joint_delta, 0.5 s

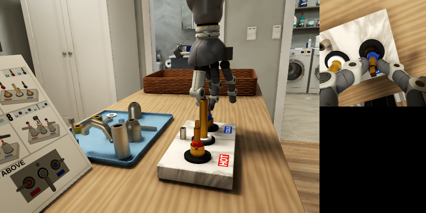R joints 21 16 16 130 -21 40 97, 470 -54 946, -1 -3 -100, -27 -96 3, 9, tips 0 -17 175, 30 95 176, 0 15 177, -30 94 176. Torso joints 778. Base. Camera 327 537 1117, 43 -86 -28, -90 -43 -5

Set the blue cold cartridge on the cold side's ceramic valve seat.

R498505498502499492506491t500510496i500500500m500484493r500500500 B500500500
